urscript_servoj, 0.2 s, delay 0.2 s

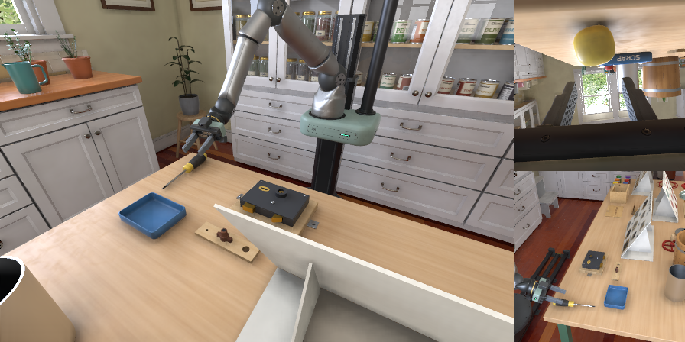R joints 35 45 1 109 128 51 21, 647 -251 60, 93 11 -36, -12 99 0, 52. Torso joints 437. Base. Camera 1128 287 397, -73 -45 -52, -52 85 -1
servoj([0.6145, 0.7878, 0.0149, 1.9062, 2.2289, 0.8853, 0.3696])
rq_move(135)
set_torso([0.437])
set_base([0.000, 0.000, 0.0000])

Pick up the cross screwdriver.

servoj([0.6130, 0.8055, 0.0140, 1.9008, 2.2362, 0.8915, 0.3594])
